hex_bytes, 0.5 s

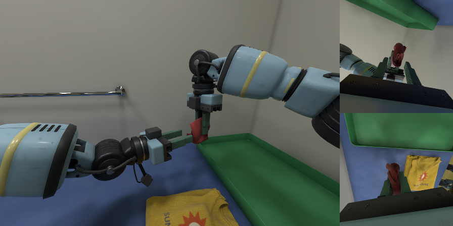R 109 181 375, 3 100 -7, 47 -7 -88, 18. L 41 185 336, 88 -1 48, -48 11 87, 45. Base. Head -8 18. Camera 374, 0 31 95, 100 0 0

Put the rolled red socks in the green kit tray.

800800800800800800E417F78066EB81480180073E800800800800800
